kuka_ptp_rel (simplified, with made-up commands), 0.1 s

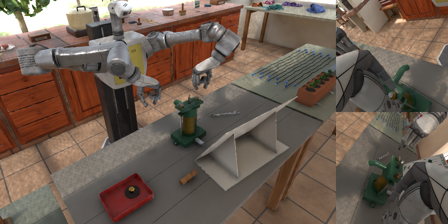R joints 103 75 -81 106 128 -60 -26, 607 -197 263, 0 0 -100, 26 96 0, 11, tips 15 31 134, 16 70 135, 7 47 80, -11 43 71. L joints 97 45 -66 74 134 -89 -63, 648 70 255, 0 0 -100, 48 88 0, 12, tips 15 -31 134, 16 -70 135, 7 -47 80, -11 -43 71. Torso joints 595. Base. Camera 1269 -652 765, -63 53 -57, 65 76 -3

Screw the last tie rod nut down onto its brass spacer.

R: PTP_REL {A1 0.00, A2 -1.89, A3 0.23, A4 -2.27, A5 1.88, A6 -1.83, A7 -4.22}
R: GRIP(11.3)
L: PTP_REL {A1 0.31, A2 2.98, A3 -1.43, A4 3.38, A5 0.31, A6 3.37, A7 3.26}
